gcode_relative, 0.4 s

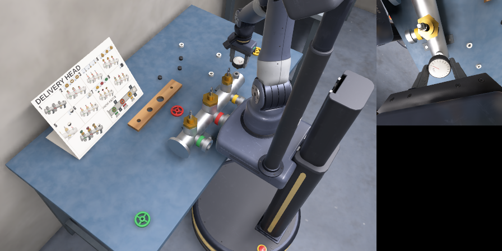R 287 -192 991, -1 0 -100, 100 2 -1, 53. Base. Camera -166 812 2026, 33 -48 -81, -81 -59 2

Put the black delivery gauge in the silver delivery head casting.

G91 G1 X-0.2 Y0.8 Z-9.4 A0.0 B0.0 C0.0 S43.2
